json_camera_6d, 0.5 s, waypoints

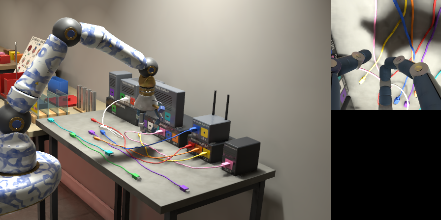R -80 74 1758, -7 92 38, -98 1 -20, 16, tips 0 -33 147, 7 3 145, -7 3 145. Base. Camera 653, 6 -96 -28
{"arm": {"position": [-0.080, 0.074, 1.758], "rotation": [0.189, 0.388, -0.902, -0.980, 0.012, -0.200], "gripper": 0.016, "thumb": [0.000, -0.033, 0.147], "index": [0.007, 0.003, 0.145], "middle": [-0.007, 0.003, 0.145]}, "base": [0.000, 0.000, 0.000]}

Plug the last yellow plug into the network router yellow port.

{"arm": {"position": [-0.085, 0.102, 1.767], "rotation": [0.206, 0.383, -0.900, -0.976, 0.016, -0.217], "gripper": 0.012, "thumb": [0.000, -0.033, 0.147], "index": [0.003, 0.002, 0.144], "middle": [-0.003, 0.002, 0.144]}, "base": [0.000, 0.000, 0.000]}
